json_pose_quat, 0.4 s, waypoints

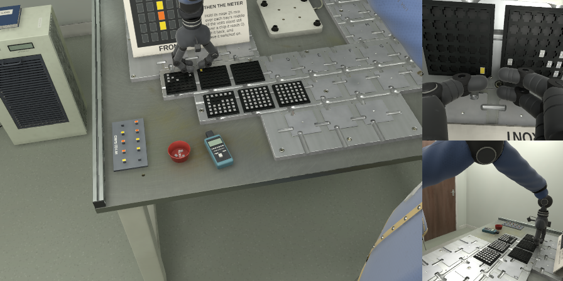R 932 -252 28, 0 0 -100, 71 70 0, 13, tips 0 -18 159, 15 17 160, -15 17 160. Base. Camera 195 644 1046, 39 -50 -77, -82 -58 -3
{"arm": {"position": [0.932, -0.252, 0.028], "rotation": [0.001, -0.386, -0.923, 0.001], "gripper": 0.013, "thumb": [0.000, -0.018, 0.159], "index": [0.015, 0.017, 0.160], "middle": [-0.015, 0.017, 0.160]}, "base": [0.000, 0.000, 0.000]}

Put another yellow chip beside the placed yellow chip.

{"arm": {"position": [0.930, -0.250, 0.028], "index": [0.015, 0.017, 0.161]}}
